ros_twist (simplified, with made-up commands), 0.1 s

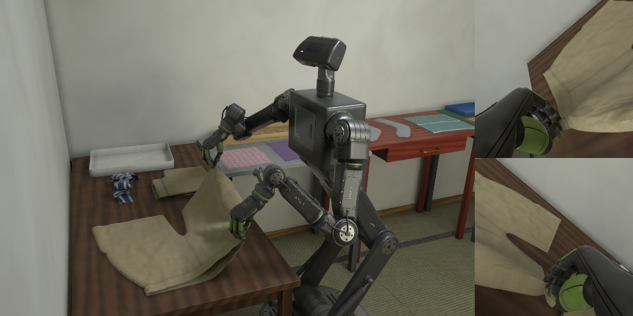R 395 -201 212, -2 1 -100, 100 0 -2, 0, tips 17 46 122, 24 56 126, 4 54 124, -12 50 122, -27 51 109. L 428 221 133, 0 0 -100, -100 -1 0, 0, tips 18 -45 121, 23 -58 126, 4 -55 124, -12 -52 122, -28 -54 109. Base. Camera 846 1404 899, -30 -88 -37, -94 33 -1

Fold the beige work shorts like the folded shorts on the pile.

right_twist: {linear: {x: 0.013, y: -0.006, z: 0.099}, angular: {x: 0.00, y: 0.00, z: 0.00}}
right_gripper: {position: 0.000}
right_thumb: {thumb_x: 0.000, thumb_y: 0.000, thumb_z: 0.000}
right_index: {index_x: 0.000, index_y: 0.000, index_z: 0.000}
right_middle: {middle_x: 0.000, middle_y: 0.000, middle_z: 0.000}
right_ring: {ring_x: 0.000, ring_y: 0.000, ring_z: 0.000}
right_little: {little_x: 0.000, little_y: 0.000, little_z: 0.000}
left_twist: {linear: {x: -0.018, y: 0.006, z: 0.060}, angular: {x: 0.00, y: 0.00, z: 0.00}}
left_gripper: {position: 0.000}
left_thumb: {thumb_x: 0.000, thumb_y: 0.000, thumb_z: 0.000}
left_index: {index_x: 0.000, index_y: 0.000, index_z: 0.000}
left_middle: {middle_x: 0.000, middle_y: 0.000, middle_z: 0.000}
left_ring: {ring_x: 0.000, ring_y: 0.000, ring_z: 0.000}
left_little: {little_x: 0.000, little_y: 0.000, little_z: 0.000}
cmd_vel: {linear: {x: 0.000, y: 0.000}, angular: {z: 0.00}}
